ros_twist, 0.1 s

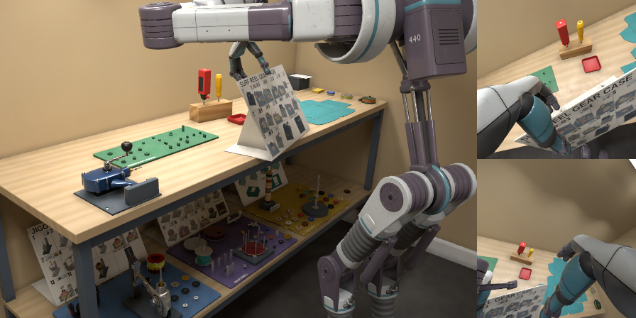R 597 68 567, 0 0 -100, 100 0 0, 119, tips 21 -14 152, 30 130 154, 6 130 155. L 527 216 263, -37 -29 -88, -70 -54 47, 70, tips 21 2 154, 29 -88 154, 6 -89 154. Base. Camera -923 989 584, 83 -42 -37, -44 -90 3

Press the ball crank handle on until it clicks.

right_twist: {linear: {x: 0.000, y: 0.000, z: 0.000}, angular: {x: 0.00, y: 0.00, z: 0.00}}
right_gripper: {position: 0.119}
right_thumb: {thumb_x: 0.000, thumb_y: 0.000, thumb_z: 0.000}
right_index: {index_x: 0.000, index_y: 0.000, index_z: 0.000}
right_middle: {middle_x: 0.000, middle_y: 0.000, middle_z: 0.000}
left_twist: {linear: {x: -0.018, y: -0.015, z: -0.031}, angular: {x: 0.00, y: 0.00, z: 0.00}}
left_gripper: {position: 0.064}
left_thumb: {thumb_x: -0.001, thumb_y: -0.028, thumb_z: -0.008}
left_index: {index_x: 0.000, index_y: 0.000, index_z: 0.000}
left_middle: {middle_x: 0.000, middle_y: 0.000, middle_z: 0.000}
cmd_vel: {linear: {x: 0.000, y: 0.000}, angular: {z: 0.00}}
